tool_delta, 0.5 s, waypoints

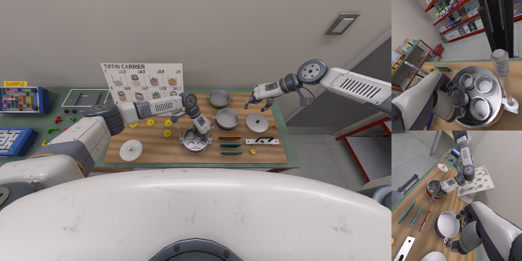R 268 484 360, -1 100 0, -98 -1 21, 38, tips 15 10 124, 15 84 126, 6 43 74, -10 40 66, -21 39 60. L 27 658 306, 0 100 1, -72 -1 70, 26, tips 15 -18 124, 15 -73 125, 6 -45 63, -10 -42 56, -22 -42 51. Base. Head 0 63. Camera 718, 0 89 45, 100 0 0

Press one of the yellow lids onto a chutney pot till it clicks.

R500500500500500500501t500500500i500500500m500500500r500500500l500500500 L499501356500500500522t500514500i500483500m500501510r500502507l500502507 B500500500
